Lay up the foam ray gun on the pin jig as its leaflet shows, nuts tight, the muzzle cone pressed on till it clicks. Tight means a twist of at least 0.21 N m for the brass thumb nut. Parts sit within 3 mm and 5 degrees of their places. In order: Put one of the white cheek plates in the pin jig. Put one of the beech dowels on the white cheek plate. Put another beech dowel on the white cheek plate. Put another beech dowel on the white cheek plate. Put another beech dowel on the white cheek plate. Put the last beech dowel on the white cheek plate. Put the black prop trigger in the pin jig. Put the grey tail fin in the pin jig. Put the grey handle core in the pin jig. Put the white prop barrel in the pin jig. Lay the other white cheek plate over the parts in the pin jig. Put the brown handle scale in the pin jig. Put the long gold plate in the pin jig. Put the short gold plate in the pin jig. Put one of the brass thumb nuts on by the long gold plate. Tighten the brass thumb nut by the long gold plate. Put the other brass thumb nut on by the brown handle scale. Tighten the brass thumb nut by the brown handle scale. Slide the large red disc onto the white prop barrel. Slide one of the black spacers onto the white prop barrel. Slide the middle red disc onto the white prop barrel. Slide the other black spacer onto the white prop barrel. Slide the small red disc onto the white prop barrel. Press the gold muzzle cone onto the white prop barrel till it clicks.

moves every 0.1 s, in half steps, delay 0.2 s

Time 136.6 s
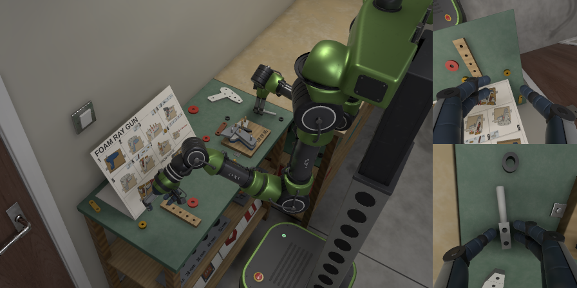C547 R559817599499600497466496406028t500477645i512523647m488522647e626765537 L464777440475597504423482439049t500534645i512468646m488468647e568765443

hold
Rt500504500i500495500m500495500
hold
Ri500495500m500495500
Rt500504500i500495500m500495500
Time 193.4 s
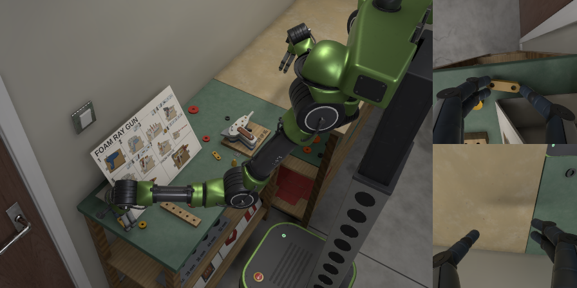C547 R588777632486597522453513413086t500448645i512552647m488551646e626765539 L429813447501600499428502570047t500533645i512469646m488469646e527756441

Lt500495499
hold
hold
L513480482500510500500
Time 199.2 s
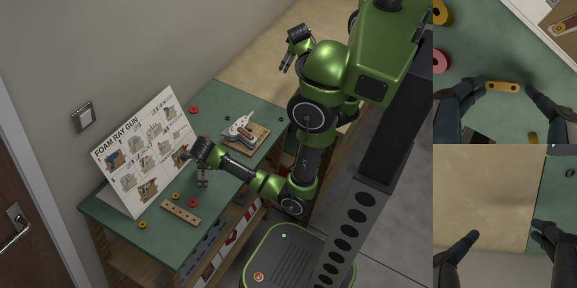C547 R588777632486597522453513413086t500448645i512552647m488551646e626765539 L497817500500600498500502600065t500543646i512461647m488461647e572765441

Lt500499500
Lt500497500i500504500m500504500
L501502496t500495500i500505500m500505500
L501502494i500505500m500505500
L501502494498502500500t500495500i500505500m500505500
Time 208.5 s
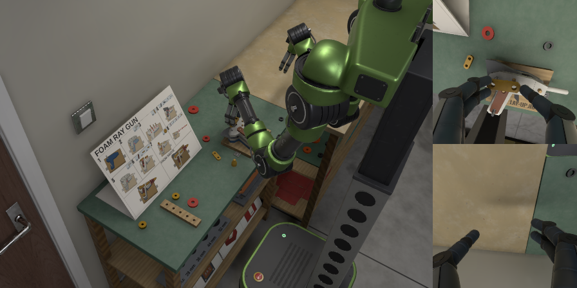C547 R588777633486597521453513413086t500448645i512552647m488551646e626765539 L528793556496599488548513587047t500534645i512470647m488470647e555760472

L501510496
hold
hold
hold
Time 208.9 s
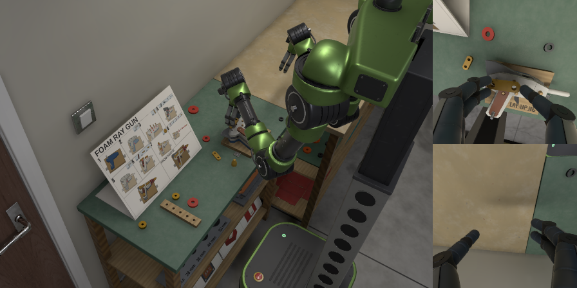C547 R588777633486597521453513413086t500448645i512552647m488551646e626765539 L528795556494599489547513587047t500534645i512470647m488470647e556760470

hold
L498506498497500493500
L496510499494500489500
L496514499494500489500
L498512500
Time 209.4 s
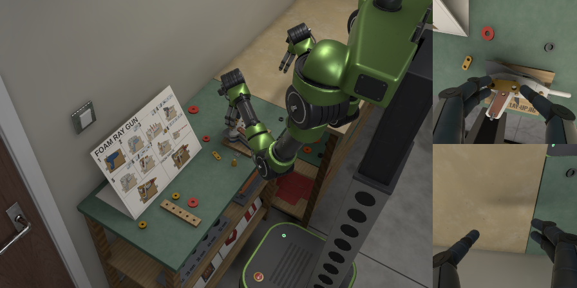C547 R588777633486597521453513413086t500448645i512552647m488551646e626765539 L528796556496599488548512587047t500534645i512470647m488470647e555760471

L498512500
L498510498
hold
L498504498500500500500
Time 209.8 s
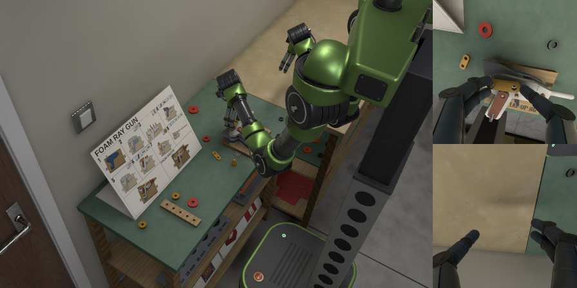C547 R588777633486597521453513413086t500448645i512552647m488551646e626765539 L527798556500599485548513587047t500534645i512470647m488470647e554760472

hold
hold
hold
L503504496505500507500
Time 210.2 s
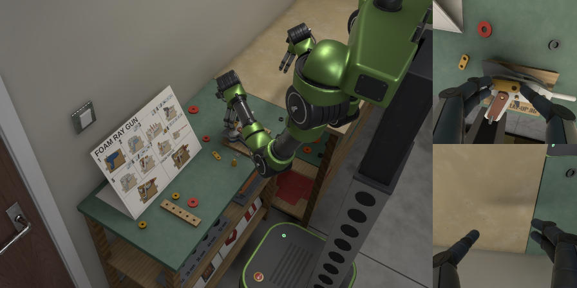C547 R588777633486597521453513413086t500448645i512552647m488551646e626765539 L527799556501599485548513587047t500534645i512470647m488470647e554760472

L503506496508500514500
L503506496
L503502496
hold
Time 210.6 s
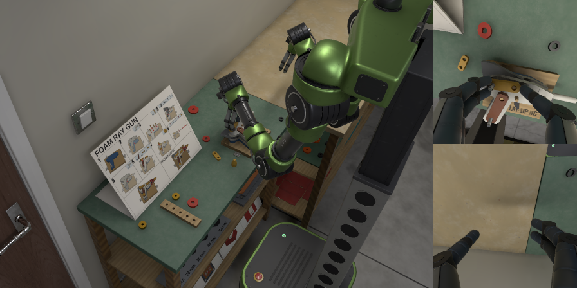C547 R588777633486597521453513413086t500448645i512552647m488551646e626765539 L528800556496599488547513587047t500534645i512470647m488470647e556761470

hold
hold
Lt500498500i500501499m500502499
Lt500502501i500496500m500496500
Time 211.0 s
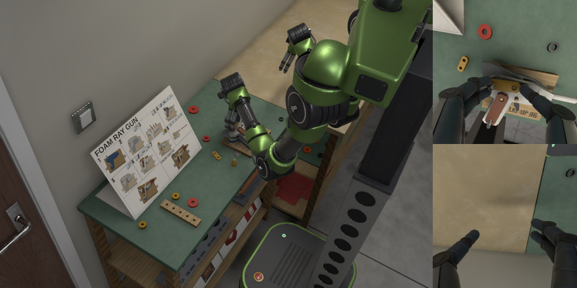C547 R588777633486597521453513413086t500448645i512552647m488551646e626765539 L528800556495599489547512587047t500533645i512470647m488470647e556761470

Lt500505501i500493500m500493500
Lt500506501i500493500m500493500
Lt500506501
Lt500506500
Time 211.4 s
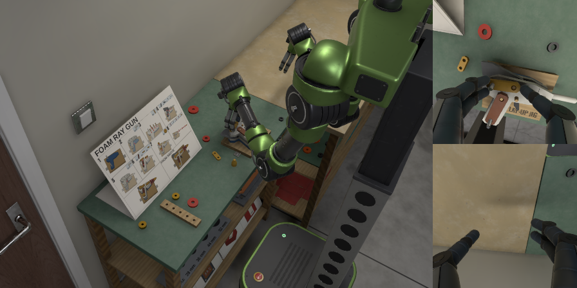C547 R588777633486597521453513413086t500448645i512552647m488551646e626765539 L528799556495599489547512587054t500535645i512464647m488464647e556761470

Lt500506500
hold
L503494496
L503484496t500504501
L502470498
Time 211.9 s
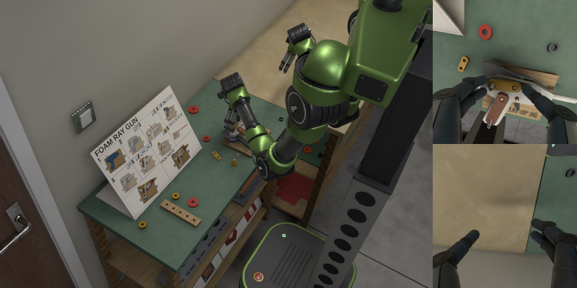C547 R588777633486597521453513413086t500448645i512552647m488551646e626765539 L527799556495599489547512587059t500539645i512462646m488462647e556761470

L500464498t500499500
L500472498t500497500
hold
hold
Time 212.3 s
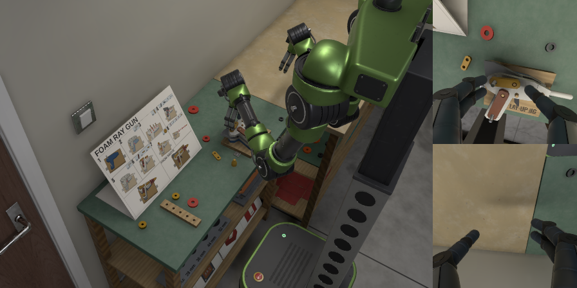C547 R588777633486597521453513413086t500448645i512552647m488551646e626765539 L528795556495599489547513587062t500541646i512462646m488462647e556760471

hold
hold
R500494498 L503494496
R500484498e500486502 L503484496e500486500
R500468498e500470500 L500468498e500470500
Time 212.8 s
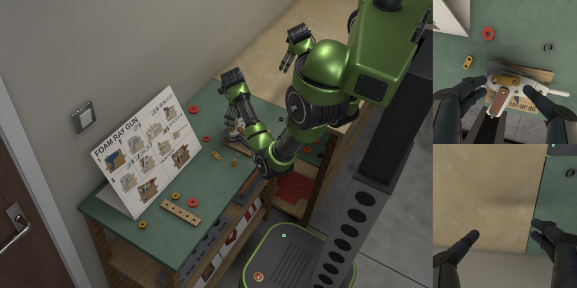C547 R588777633486597521453513413086t500448645i512552647m488551646e626765539 L528794556495599488547513587060t500539646i512462646m488462647e556760471

R501452496e500454500 L500454498e500454500
R501440496e497448504 L500440498e500448502
R501434496e497446506 L501434496e499446504
R500438498e497446506 L500438498e500446502
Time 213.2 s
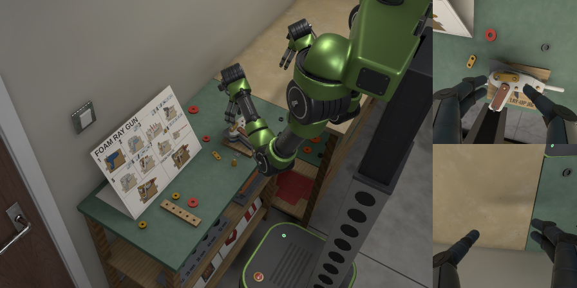C547 R588770633486597521453513413086t500448645i512552647m488551646e626759539 L528787556495599488547513587060t500539646i512462646m488462647e556754471

R500444498e500446502 L500444498e500446500
R500446498e500446502 L500446498e500446500
R503444496e500446500 L500446498e500446500
R503446496e500446500 L501446496e500446500
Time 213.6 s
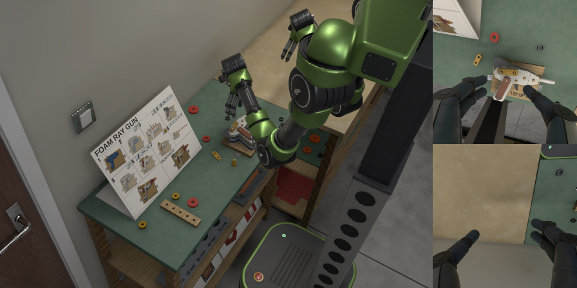C547 R588760633486597521453513413086t500448645i512552647m488551646e625750540 L528777556495599488547513587060t500539646i512462646m488462647e556745471

R501444496e500446500 L501446496e500446500
R501448496e500446500 L501448496e500446500
R501456496e503446496 L500456498e500448498
R500470498e503460496 L500470498e500460498
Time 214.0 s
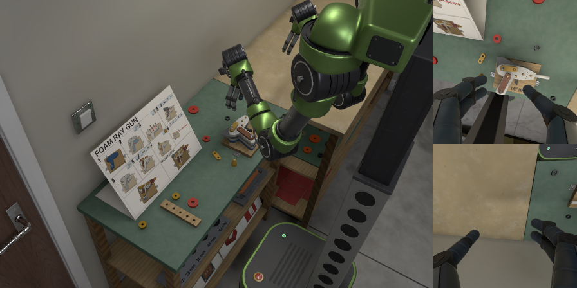C547 R588750633486597521453513413086t500448645i512552647m488551646e625740540 L528768556495599488547513587060t500539646i512462646m488462647e556735471

hold
hold
hold
hold
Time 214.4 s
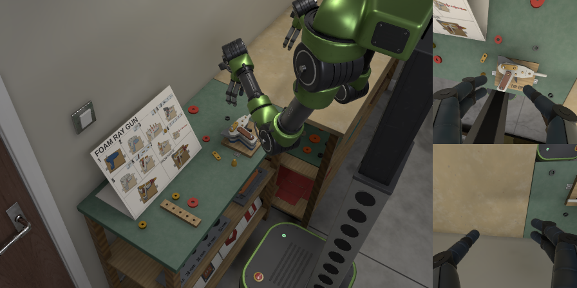C547 R588747633486597521453513413086t500448645i512552647m488551646e626735539 L528764556495599488547513587060t500539646i512462646m488462647e556730471

Lt500501501i500498501m500498501
Lt500510502i500489502m500489502
Lt500523502i500477502m500480502
Lt500530500i500474501m500470500
Lt500522498i500476498m500478498
R501498496 Lt500514497i500485497m500484497
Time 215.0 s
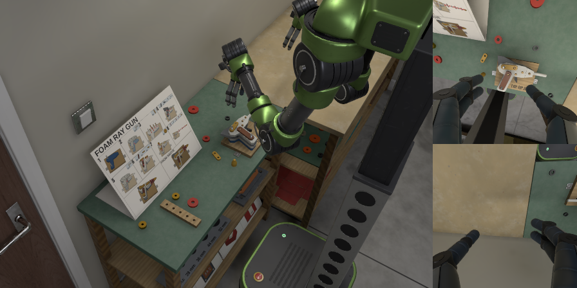C547 R588747633486597521453513413086t500448645i512552647m488551646e626735539 L528764556495599488547513587092t500555648i512446649m488447649e556730471

Li500492498
hold
hold
L501506492503522517500t500492500i500509500m500509500
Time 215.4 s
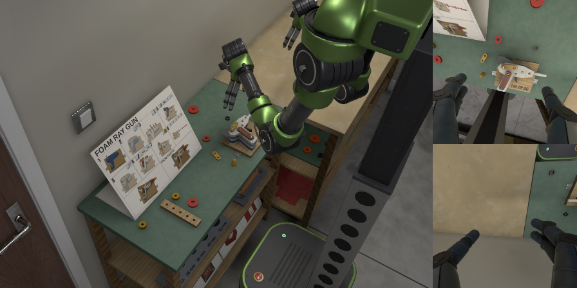C547 R588747633486597521453513413086t500448645i512552647m488551646e626735539 L528764556495599488547513587126t500574646i512427647m488427647e556730471

L498516486506546536500t500488500i500512500m500512500
L496532477505570552500t500489500i500511500m500511500
L491542470502584559500t500490499i500511499m500511499
L490550464496594560500t500489500i500511500m500511500
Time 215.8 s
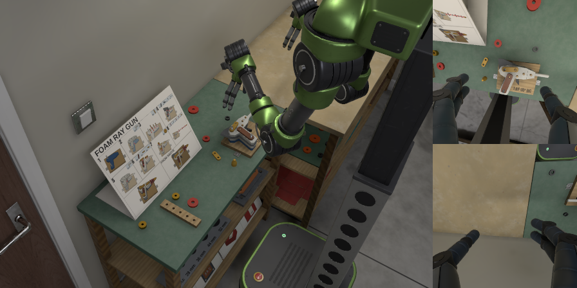C547 R587747633486597521453513413086t500448645i512552647m488551646e626735539 L527766555481598492558518579112t500565646i512436647m488436647e559732467

L486552463490598559500t500489500i500511500m500511500
L484554463484600556500t500488500i500512499m500512499
L484554465481600553500t500489496i500512495m500512495
L484552465477602551500t500489492i500512490m500512490
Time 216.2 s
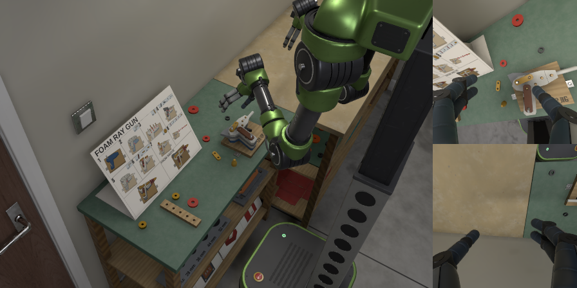C547 R588747633486597521453513413086t500448645i512552647m488551646e626735539 L524774550448585510581545538086t500552646i512449647m488449647e564735455

L484548465475602548500t500487485i500513486m500513486
L484546465470602545500t500488487i500511489m500511489
L483546467466602543500t500489492i500511494m500510494
L483546469461602538500t500494498i500505499m500504499
